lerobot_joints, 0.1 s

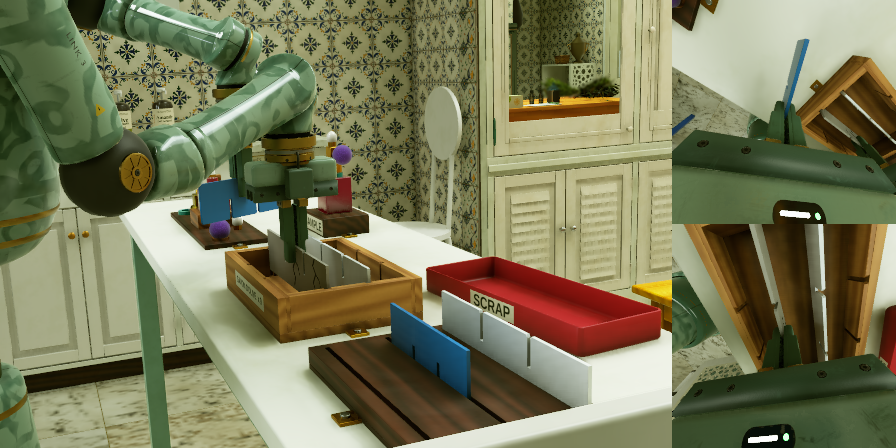R joints 20 -7 -19 89 126 139 69, 420 -100 72, 0 0 -100, 98 -22 0, 2. L joints 79 25 -101 89 104 -86 104, 454 109 132, 0 -1 -100, 21 -98 1, 3. Torso joints 481. Base. Camera -95 -1006 311, 53 83 -19, 84 -55 -5
{"right_j1.pos": 20.1, "right_j2.pos": -6.6, "right_j3.pos": -18.9, "right_j4.pos": 89.3, "right_j5.pos": 126.2, "right_j6.pos": 139.5, "right_j7.pos": 69.1, "right_grip.pos": 2, "left_j1.pos": 79.0, "left_j2.pos": 25.4, "left_j3.pos": -101.4, "left_j4.pos": 88.8, "left_j5.pos": 103.6, "left_j6.pos": -86.4, "left_j7.pos": 103.7, "left_grip.pos": 2, "t1.pos": 480.9, "forward.pos": 0.0, "left.pos": 0.0, "turn_left.pos": 0.0}

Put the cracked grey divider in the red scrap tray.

{"right_j1.pos": 22.9, "right_j2.pos": -3.2, "right_j3.pos": -22.7, "right_j4.pos": 93.1, "right_j5.pos": 123.4, "right_j6.pos": 150.5, "right_j7.pos": 65.1, "right_grip.pos": 0, "left_j1.pos": 79.0, "left_j2.pos": 25.4, "left_j3.pos": -101.4, "left_j4.pos": 88.8, "left_j5.pos": 103.6, "left_j6.pos": -86.4, "left_j7.pos": 103.8, "left_grip.pos": 0, "t1.pos": 480.9, "forward.pos": 0.0, "left.pos": 0.0, "turn_left.pos": 0.0}
